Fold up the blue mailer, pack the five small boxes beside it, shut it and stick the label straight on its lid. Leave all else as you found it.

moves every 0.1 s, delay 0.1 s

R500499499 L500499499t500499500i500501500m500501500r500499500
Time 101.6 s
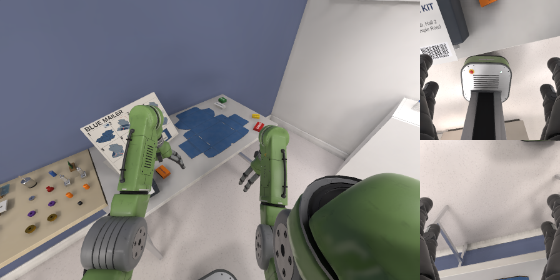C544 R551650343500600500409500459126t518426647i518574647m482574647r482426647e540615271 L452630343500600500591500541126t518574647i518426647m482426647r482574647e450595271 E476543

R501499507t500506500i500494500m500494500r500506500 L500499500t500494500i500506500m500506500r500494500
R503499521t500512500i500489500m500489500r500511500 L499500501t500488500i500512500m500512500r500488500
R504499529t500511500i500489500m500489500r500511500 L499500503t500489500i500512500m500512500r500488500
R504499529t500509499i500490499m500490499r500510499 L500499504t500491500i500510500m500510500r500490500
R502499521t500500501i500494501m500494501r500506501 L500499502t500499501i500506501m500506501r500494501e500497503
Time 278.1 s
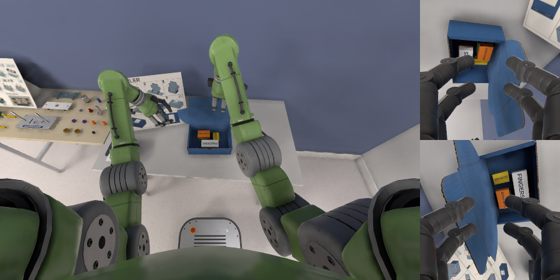C559 R509621371502598518480518404034t518475646i518525647m482525646r482475646e530594295 L449636366543588519486486598035t519526647i518474647m482474647r482526647e440605282 E500558

R477489515502487499500 L498490529502509499500
R487501519502493500500 L500495532501505500500
R496509520501497501500 L501498530
R501508513 L501499517
L502498504
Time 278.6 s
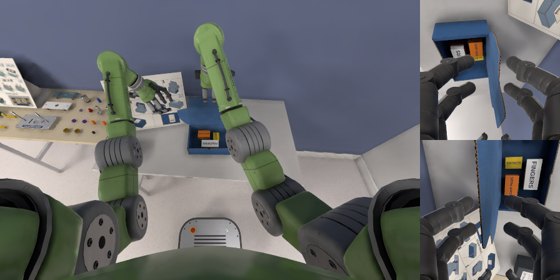C559 R499618381500598520500520402034t518475646i518525647m482525646r482475646e524590303 L448632380547587514501484599035t519526647i518474647m482474647r482526647e436597298 E500558

hold
L501498497501499500500
hold
hold
L501500500
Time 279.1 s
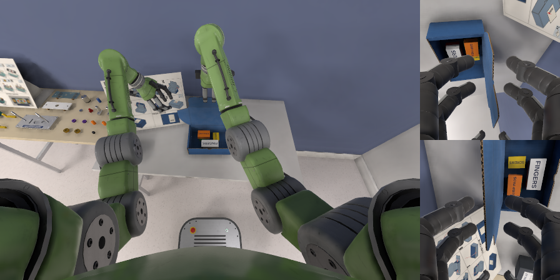C559 R499619382500598521500521402034t518475646i518525647m482525646r482475646e524590304 L448631382547587515500483599035t519526647i518474647m482474647r482526647e436597300 E500558

R502500500 L502500500
R503500499
hold
L501499498
hold
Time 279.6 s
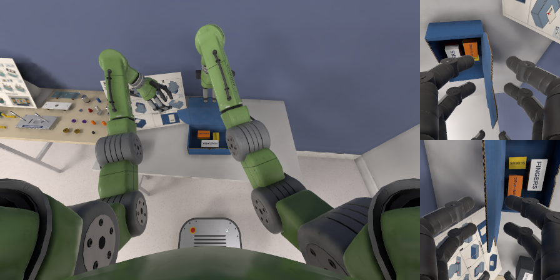C559 R499619382500598520500520402034t518475646i518525647m482525646r482475646e524591303 L448632382547587515500483599035t519526647i518474647m482474647r482526647e436597299 E500558

hold
R499510501t500505500i500495500m500496500r500505500
R498520503
R499523503i500495500
R501520503t500505500i500495500m500496500r500505500
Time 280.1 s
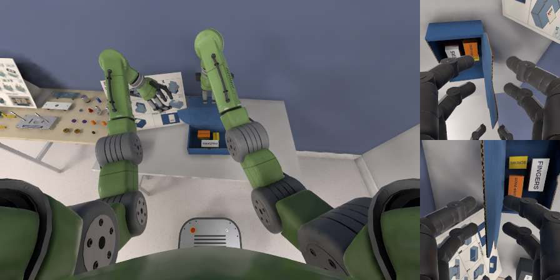C559 R498624383500598520500520402027t518479646i518522647m482522646r482478646e524593304 L448632382547587515500483599035t519526647i518474647m482474647r482526647e436597299 E500558

R502512501i500495500m500496500r500505500
Rt500504500i500495500r500505500
R501499498t500505500i500494500m500496500r500505500
Ri500494500m500496500r500505500
Rt500504500i500494499m500496500r500505500
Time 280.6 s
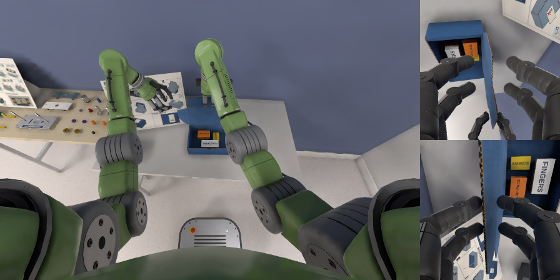C559 R498629384500598520500520402014t518485646i518515647m482517646r482484646e524596304 L448632382547587515500483599035t519526647i518474647m482474647r482526647e436597299 E500558

Rt500505500i500494499m500496500r500505500
Ri500495500m500496500r500505500
Rt500505500i500496500m500496500r500505500
Rt500502500i500501500m500496500r500505500
Rt500499500i500501500m500496501r500500499
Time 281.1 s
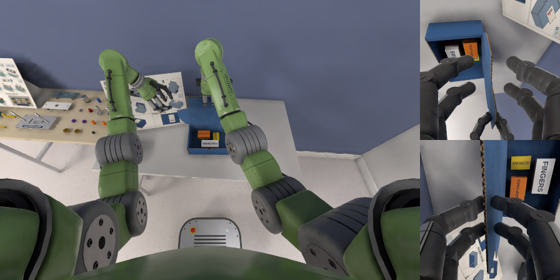C559 R498629384500598520500520402001t518491647i518508647m482511646r482491647e524596304 L448632382547587515500483599035t519526647i518474647m482474647r482526647e436597299 E500558

R501499497m500496501
Rt500499500m500495500
R501499497t500506498i500492497m500493497r500510497
R501499498t500513494i500484492m500486491r500519492
Rt500517492i500478488m500479487r500525488
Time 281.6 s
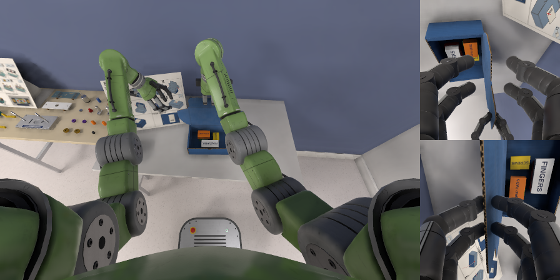C559 R498629384500598520500520402001t518491647i518508647m482507647r482491646e524596303 L448632382547587515500483599035t519526647i518474647m482474647r482526647e436597299 E500558

Rm500478487
hold
R501498497503500500500t500514493
R501499494508500500500m500479488
R501500490513500500500i500479488
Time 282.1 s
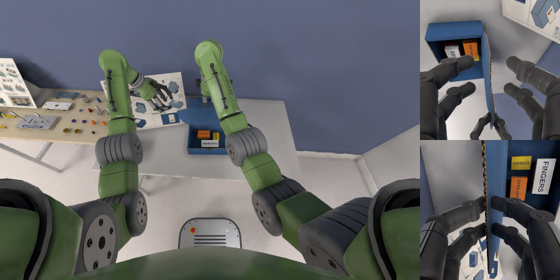C559 R498629383500597524500524403000t518494646i518507646m482507646r482493646e524597302 L448632382547587515500483599035t519526647i518474647m482474647r482526647e436597299 E500558

R501501488516500500500
R501501487517500500500
R501502487518500500500
R501505487518500500500
R501511486517500500500
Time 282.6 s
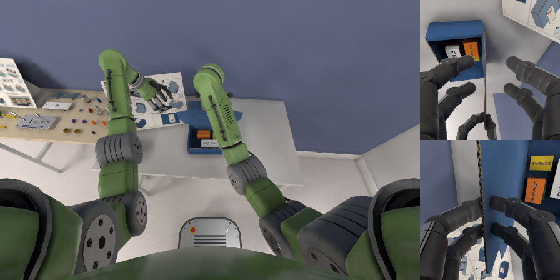C559 R498630378500585552499552415000t518493646i518506645m482507645r482493646e527614288 L448632382547587515500483599035t519526647i518474647m482474647r482526647e436597300 E500558

R501518489516500500500t500515492i500480490m500480490r500523487
R502529495515500500500
R502537501515500499500
R502539504515500499500
R502537506516500499500
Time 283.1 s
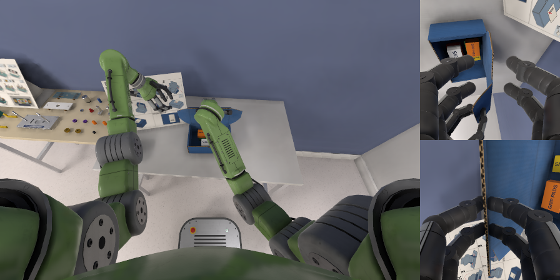C558 R498637377500564577499577436000t518490647i518504644m482504645r482490647e532630272 L448632383547587515500482598035t519526647i518474647m482474647r482526647e436597302 E500558

R502528505517500499500i500481489m500481489r500525488
R502524502515500499500
R502522500512501499500
R502519499507501499500
R502516499502500499500
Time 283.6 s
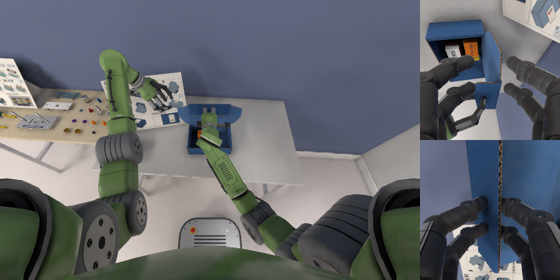C558 R498644379500537593499593463000t518491646i518507646m482507647r482490647e538639258 L448632383547587515500483598035t519526647i518474647m482474647r482526647e436597301 E500558

hold
hold
hold
hold
hold
R501506497494501499500t500509496i500488494m500488494r500515494 L503503500
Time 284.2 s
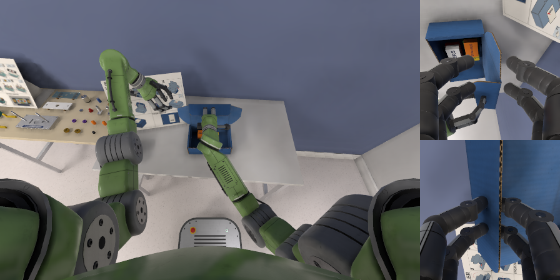C558 R498645379499534594499594466000t518491646i518507646m482507647r482490647e539639256 L448632383547587515500483599035t519526647i518474647m482474647r482526647e436597301 E500558

R501500494492501499500t500501500i500499500m500499500r500502500 L504507501
R501496493491500499500t500499500i500501500m500501500r500499500 L506511502
R502491493492500500500t500498500i500501500m500502500r500498500 L507513502
R502484490493501500500t500498500i500502500r500497500 L507514501
R502478485493501500500t500498500i500503500m500503500r500497500 L507512500
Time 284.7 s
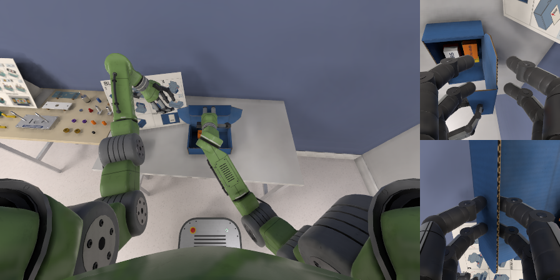C559 R498642375500542591500591458003t518489647i518508647m482508647r482489647e539638256 L450637383547587515500483599035t519526647i518474647m482474647r482526647e437599300 E500558

R504472478493500501500t500492500i500509500m500509500r500492500 L506510499
R510471474493499502500t500487500i500514500m500514500r500488500 L504506499
R523477482490497504500t500488500i500514500m500515500r500488500 L503503499
R536485493486496506500i500510500
R543489500484495507500
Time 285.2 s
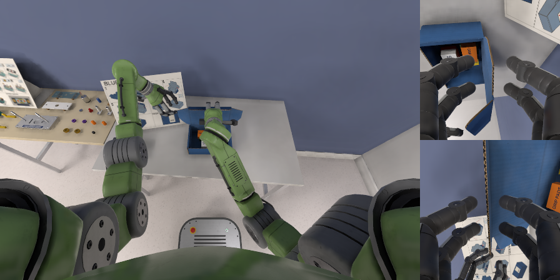C559 R501630365498552585499585448024t518478647i518518647m482519647r482480647e540635256 L453641384547587515500483599035t519526647i518474647m482474647r482526647e438602300 E500558

R546491502483495507500e508488523 L501499500
R546491503483495507500
R544492504483495508500
R540495506484495508500
R536498509484494508500
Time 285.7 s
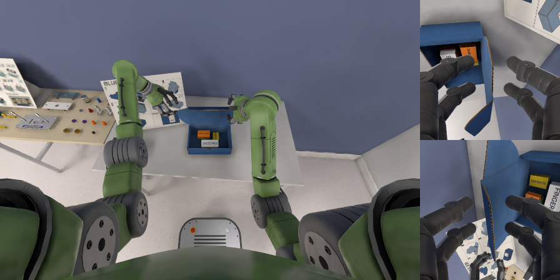C559 R524625365482574565495565425036t518474647i518526647m482526647r482474647e545627267 L453642384547587515500483599035t519526647i518474647m482474647r482526647e438602300 E500558

R530503514483494508500
R526507519484495507500
R522511522484495507500
R519514523484495508500
R515516522486495507500
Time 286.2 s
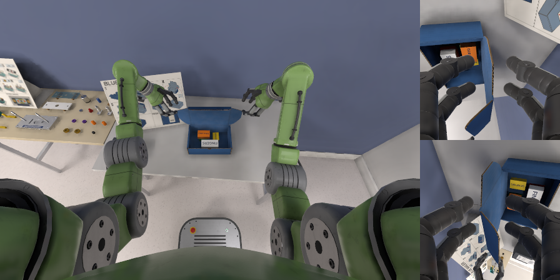C559 R541627373464586537496538408036t518474647i518526647m482526647r482474647e555612286 L453642384547587515500483599035t519526647i518474647m482474647r482526647e438602300 E500558

R510520519488496506500
R499524513493498503500
R490526507498500501500
R490518501
hold
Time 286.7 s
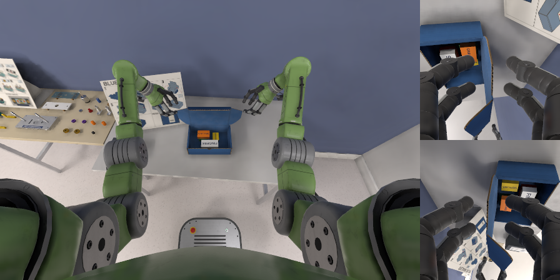C559 R545640382453587514500516401036t518474647i518526647m482526647r482474647e559605299 L453642383547587515500483599035t519526647i518474647m482474647r482526647e437602299 E500558

hold
hold
hold
hold
R499500500
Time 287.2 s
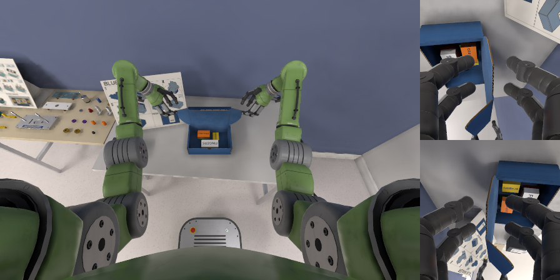C559 R544642383453587515500517401036t518474647i518526647m482526647r482474647e559607299 L453642384547587515500483599035t519526647i518474647m482474647r482526647e438602299 E500558

L499499498
R499499499
hold
L500499498
hold
R497505498501500500500t500506500i500494500m500494500r500506500 L503504499502501500500t500495500i500506500m500505500r500495500
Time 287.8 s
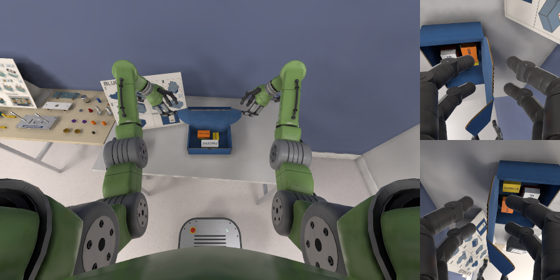C559 R543642383453587515499517401036t518474647i518526647m482526647r482474647e559607300 L452642383547587515500483599035t519526647i518474647m482474647r482526647e438602299 E500558

R491515497504500500500 L508515499504503500500
R488521498505501500500t500506500m500494500 L511522499504503500500t500494500i500506500m500505500r500495500
R488521501t500506500i500494500m500494500r500506500 L511521501503502500500t500495500i500506500m500505500r500495500
R488520503t500506500i500494500m500494500r500506500 L511519503t500495500i500506500m500505500r500495500
R489519503t500506500i500494500m500494500r500506500 L511519503t500495500i500506500m500505500r500495500
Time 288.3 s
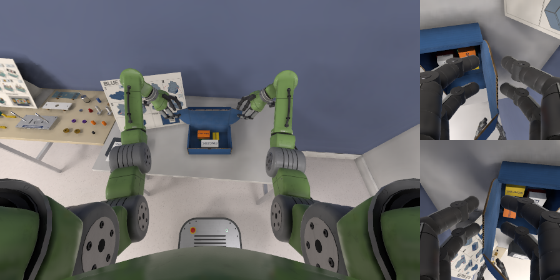C559 R539650383453586520499522402022t518481647i518520647m482520647r482480647e556613296 L457650384548586517504478597022t519519647i518481647m482480647r482520647e440608298 E500558

R493514502t500506500i500494500m500494500r500506500 L508514502t500495500i500506500m500505500r500495500
R497506500t500506500i500494500m500494500r500506500 L504505500t500495500i500506500m500505500r500495500
Rt500506500i500494500m500494500r500506500 Lt500495500i500506500m500505500r500495500
Rt500506500i500494500m500493500r500506500 Lt500495500i500506500m500505500r500495500
Rt500505499i500494499m500493499r500506499 Lt500495500i500506500m500505500r500495500
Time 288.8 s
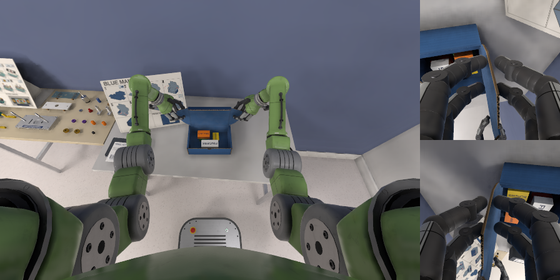C559 R536656384453586520499522402005t518490647i518511647m482512647r482488647e555615296 L460656385548586517504478597007t519512647i518489647m482486647r482514647e441610297 E500558

Rt500503498i500494497m500495497r500506497 Lt500495500i500501500m500506500r500499500
Rt500508495i500485492m500488493r500514493 Lt500499500i500501499m500506500
Rt500514492i500478487m500481489r500521488 Lt500496498i500509496m500504498r500493497
Rt500515492i500477487m500480489r500522488 Lt500491495i500518491m500511493r500485493
Ri500478488 Lt500485492i500525487m500518489r500477489
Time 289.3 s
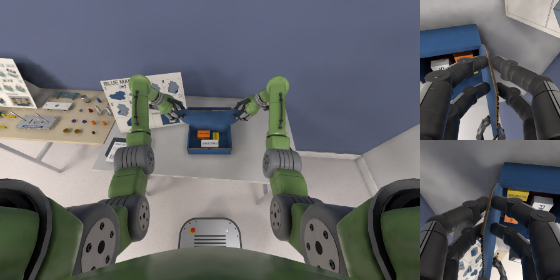C559 R536656385453586520498522402000t518494646i518508646m482506645r482492646e555615296 L460656385548586518504478597001t519507647i518491648m482494647r482511647e441610297 E500558

Lt500484491i500526486m500519489r500477488
L499499498
Lt500485492
Li500525487
Lm500518490
hold
L499498498500499500500
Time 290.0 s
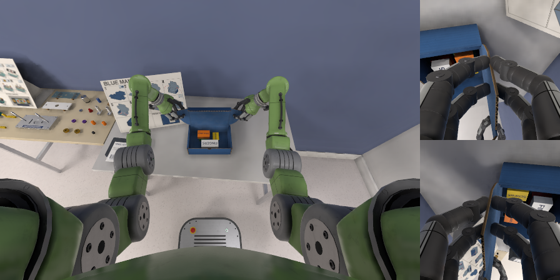C559 R535656385453586520499522402000t518494646i518508646m482506645r482492646e555615296 L460656385547586518504478597000t519506646i518493647m482495645r482509646e441610297 E500558

R500498497499505500500 L500498497499494500500
R499498495497511501500 L501499495498489499500
R498499494496515502500 L502499493497485498500
R498499493496517502500 L503498493496483498500
R497499493495518501500 L503499493495482498500
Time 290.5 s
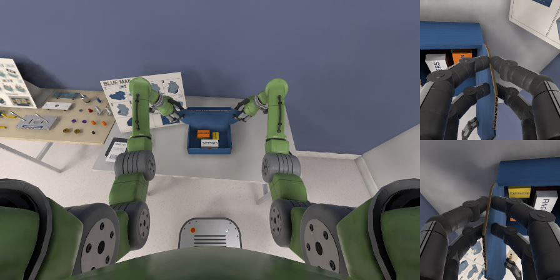C559 R535656383455586523484518403000t518494646i518507646m482506645r482493646e554617293 L460656384545586522489481598000t519506646i518493647m482495645r482508646e442612293 E500558

R497499494495518501500 L504499493495482498500
R496499494495518502500 L504499493495482498500
R496499493495518502500 L504499494495482498500t500483491i500523487r500480489
R496499493496518503500 L504499493496481498500
R495499493497518503500 L505499493496481498500
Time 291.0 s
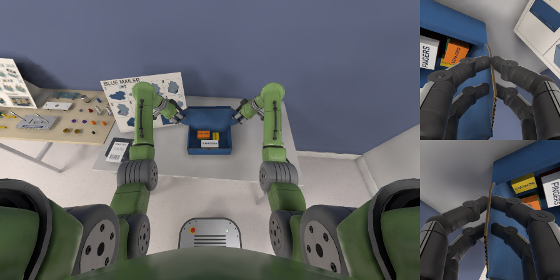C559 R534656380463588530449508414000t518494646i518507646m482506646r482493646e551619287 L461656380538588529453492588000t519507646i518494646m482494645r482507646e444615287 E500558

R495499493497518503500 L505499493497482497500
R494500493498518504500 L505500493498482496500
R494501492499518505500t500515492i500479489r500519490 L506500492499481495500
R494500492499518505500 L507500492499481495500
R494499493499518504500 L506500493500482496500i500523488r500481491
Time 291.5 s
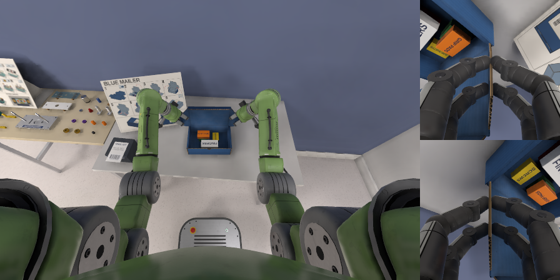C559 R532656378468587537425501433000t518494646i518507646m482507646r482493646e549622280 L463656378532587536427498569000t519507646i518494646m482494646r482507646e447618279 E500558

R494500493500518504500 L506500493500482496500
R494501493500518505500 L506500493500481495500
R493501494501518505500 L507501493500481495500
R493501494502518505500 L507501494501482495500m500522488r500483491
R493500494502517505500 L507501495502482494500
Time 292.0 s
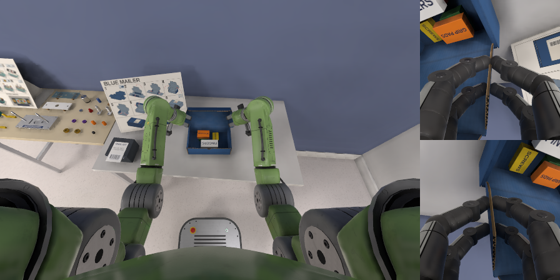C559 R529657375476585546407494462000t518494646i518507646m482507646r482494646e546625272 L467656375524586546408505539000t519507646i518494647m482493646r482506646e450620271 E500558

R493500495502517505500 L507501495503482494500
R493501495503518506500 L507501495503482494500
R493501495503518506500i500478488m500478488r500517491 L507501495503482495500
R493502494503517506500 L507501495503483495500m500521489
R495504492508513506500 L506504492507485494500
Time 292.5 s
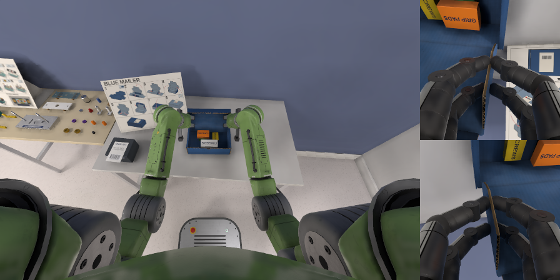C559 R525657373486581557401485498000t518494645i518508646m482508646r482495645e545628264 L471657373514581557401514504000t519507646i518494647m482492646r482506646e451623263 E500558

R497508488513509505500 L504507489512489494500
R499510485516504504500 L502510486516495495500
R501513485518500503500 L500512485518499497500i500524486r500485492
R501514486519498501500r500515492 L498513486519502499500
R502516487519498500500 L498515487520503500500
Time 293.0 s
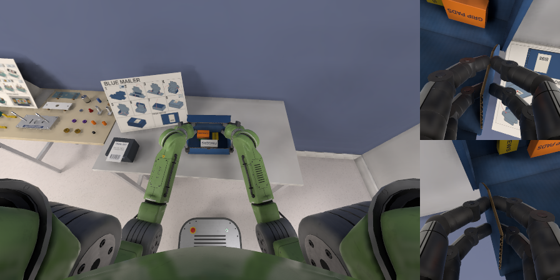C558 R523662368487562577403477502000t518495645i518508646m482509647r482496645e547634247 L472661368512563577403523497000t519506646i518493647m482492646r482505645e450629247 E500558

R502517488519498499500 L498516488520502501500
R503518489518498498500 L498516489519502502500m500523487
R503516491516498499500 L498515491517502501500
R502514493513498499500 L499512493514502501500
R502509496508499500500r500514493 L499507496508501501500m500522488r500486493
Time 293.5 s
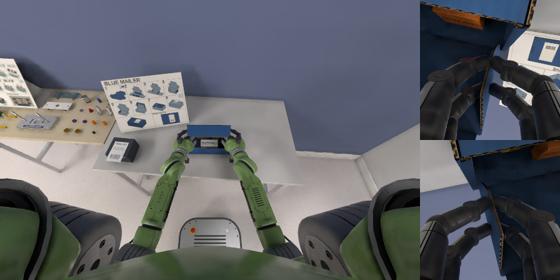C558 R524668363485535592402480491000t518495645i518508646m482509647r482496645e551638231 L471669363515535592402519509000t519506646i518493647m482492646r482505645e446634231 E500558

Lm500523487
L500500499501500499500
R501502499500500500500 L500500499m500522488
hold
Rt500511495i500482491m500481491r500510495
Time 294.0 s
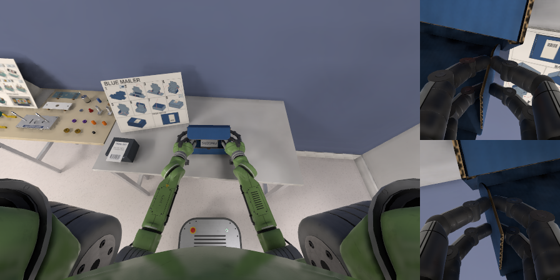C558 R524669362484530594402481489000t518495645i518508646m482509647r482496645e551639229 L471670362516531594402518510000t519506646i518493647m482492646r482505645e446635229 E500558

R502502499t500504499i500494498m500493498r500504499
R502502498t500499500i500501500m500501500r500499500
Rt500499500i500501500
R501502498t500498499i500502499m500501499r500498499 Li500525486m500523487
Rt500498499i500502499m500501499r500497500
R501500498t500495499i500505499m500504499r500493500
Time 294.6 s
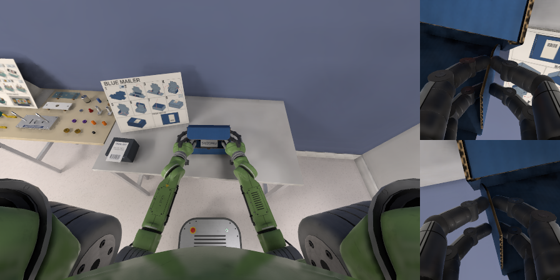C558 R524670362484530594402481489002t518492646i518510647m482512647r482494645e551639229 L471670362516531594402518510000t519506646i518493647m482492646r482505645e446635229 E500558

R501500498t501488500i500511500m500511499r500487501
R500499495t501480501i500515501m500514500r500482502
R500498485t501481500i500516500m500515500r500482501
R500496474t500490500i500511500
R503497468499500499500t500498500r500493500
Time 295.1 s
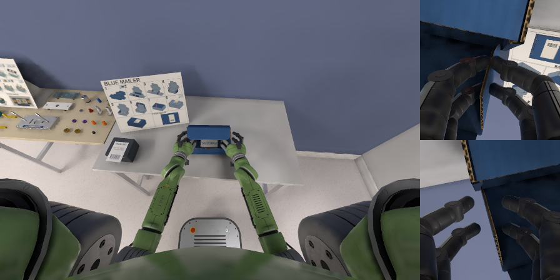C559 R525670359484531594402481489036t519472646i518524647m482525647r482477646e552638226 L471670362516531594402518510000t519506646i518493647m482492646r482505645e446635229 E500558

R506498469498500498500m500502500
R510498479495500495500
R513497490491500492500 Lm500524487r500487494
R514495496488499490500r500499500
R516495497486499488500
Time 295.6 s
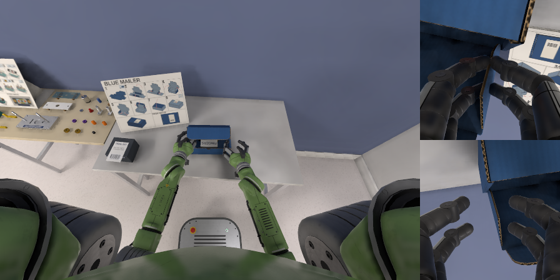C558 R529669346486539591401487491044t519470646i518530646m482530647r482470646e554633215 L471669362516531594402518510000t519506646i518493647m482492646r482505646e446635230 E500558

R516495497486499488500
R516496496486500488500
R516494497486499488500
R515492498486497488500
R510487502487494489500
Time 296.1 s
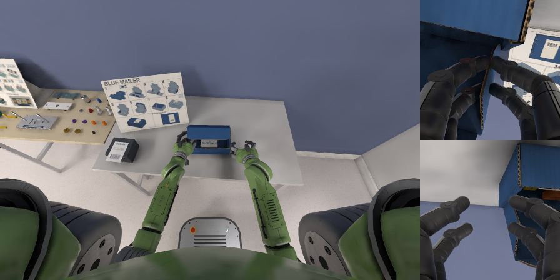C558 R537667344495561579401505490044t519470646i518530646m482530647r482470646e551631219 L471669362516531594402518510000t519506646i518493647m482492646r482506646e446635230 E500558

R505482506488491490500e495502528
R502480508489489491500
R501479508490488491500
R501478508490488491500
R501478508489488492500
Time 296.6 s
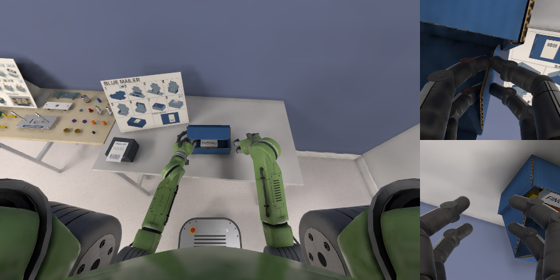C558 R541658346497579561407521469044t519470646i518530646m482530647r482470646e548630234 L471669362516531594402518510000t519506646i518493647m482492646r482506646e446635229 E500558

R501478508489488492500
R500478507490487491500
R498479507490487491500
R496480506491487492500
R490483504493486492500
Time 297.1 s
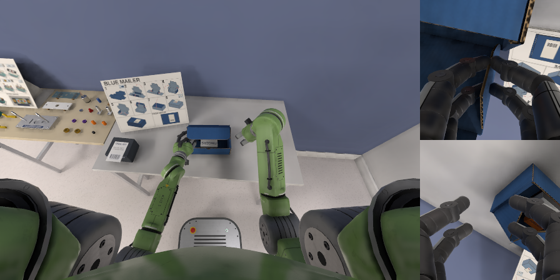C558 R541647349498590545422527443044t519470646i518530646m482530647r482470646e547624253 L471669362516531594402518510000t519506646i518493647m482492646r482506646e446635229 E500558

R483486501495485492500
R477489499498484492500 Lt500484492i500525485m500525486
R474491497499483493500
R472492497500483493500
R472492497500483494500
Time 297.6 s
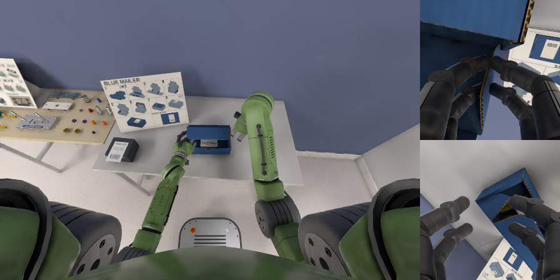C559 R533640350500593537444531423044t519470646i518530646m482530647r482470646e544619261 L471669362516531594402518510000t518506646i518493647m482492646r482506646e446635229 E500558

R472493496500484494500
R471493498500484493500
R465496503502484493500
R459500508503484494500
R455503513505486495500
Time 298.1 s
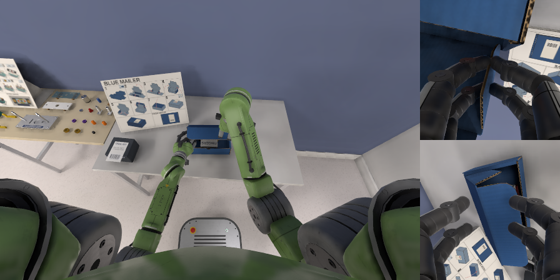C558 R517636350501593538475537410044t519470646i518530646m482530647r482470646e539618265 L471669362516531594402518510000t518506646i518494647m482492646r482506646e446635229 E500558

R455506516506489496500 Lm500524486r499488494
R464509514506492497500
R475512511505495498500
R488516506
R497517502
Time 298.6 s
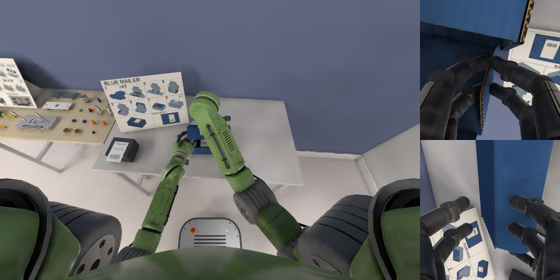C559 R496640357501589545498545411044t519470646i518530646m482530647r482470646e530619271 L471669362516531594402518510000t518506646i518494647m482492646r482506646e446635229 E500558

R501511500
R502503499
Lm499525486r499488495
hold
Lt500488494i500520489m500519490r500491496
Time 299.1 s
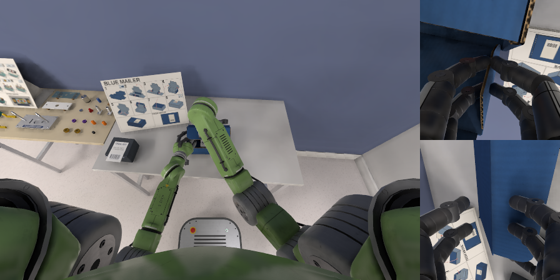C559 R494645359500588547499547412044t519470646i518530646m482530646r482470646e531621270 L471669362516531594402518510000t518506646i518494647m482492646r482506646e446635229 E500558

Lt500496498i500507497m500507497r500497499
L500499498t500501500i500499500m500499500r500501500
Lt500501500m500499500r500501500
L500499498t500501500i500498500m500499500r500502500
L500499498t500502500i500498500m500498500r500502500
L500499498t500505500i500493500m500495500r500506500
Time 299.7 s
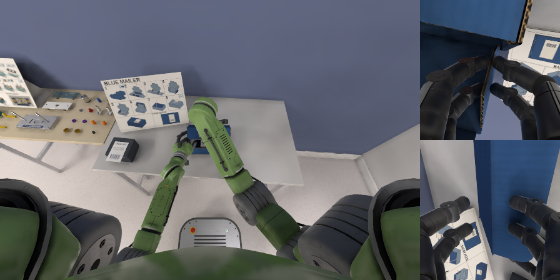C559 R494645358500588547499547412044t519470646i518530646m482530646r482470646e531621270 L471669362516531594402519510002t518510647i518491647m482489647r482508646e446635229 E500558

L500499497t500510499i500489499m500491499r500510500
L499499495t500511499i500491499m500493499
L500498484t500508500m500496500
Rm500501500 L500497473t500502500
L497497467499500501500t500498500r500502500
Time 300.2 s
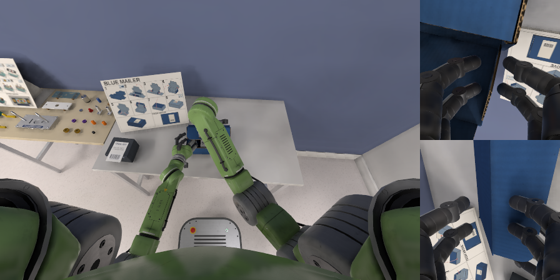C559 R494645358500588547499547412044t519470646i518530646m482530646r482470646e531621269 L471669356516531594402519510025t518522646i518481647m482482646r482518646e445634225 E500558

Rm500502500 L494498469498500503500t500497500
Rm500502501 L490497480494500506500
L486496491490501509500
L484496496487502510500
L484496497486502511500e507497505
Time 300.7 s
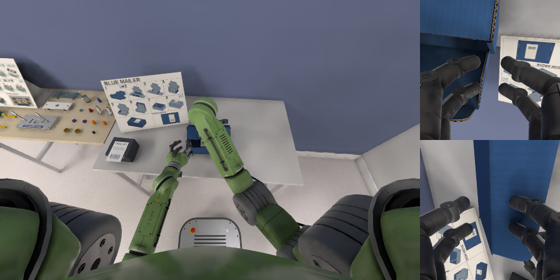C558 R494645359501588547499547412044t519470646i518530646m482531647r482470646e531621270 L465668346513543589401510509023t518520646i518481647m482481647r482519646e444629215 E500558

L483495497486501512500e506499508
R500501499 L482494498486501512500e505500513
R500507496502499500500 L483494502485500511500
R500513492504499500500 L484496507484499508500
R501516491505500500500 L486495518483496502500
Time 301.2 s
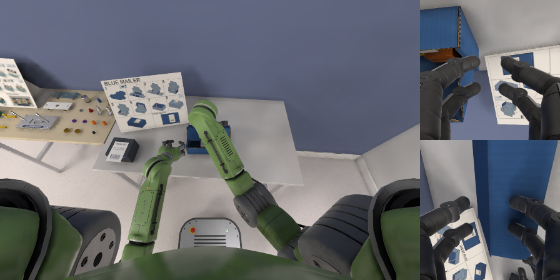C558 R494648358500588548500548412044t519470646i518530646m482530647r482470646e532622269 L455667345503567574401492512023t518520646i518481647m482481647r482519646e447628220 E500558

R501517491506500500500 L489495528483493497500
R501517492506500500500 L491495534483492495500
R500516494506500500500 L492495535484492494500
R500510497 L494495535484493493500
Ri500501500m500503500 L497497536484495492500
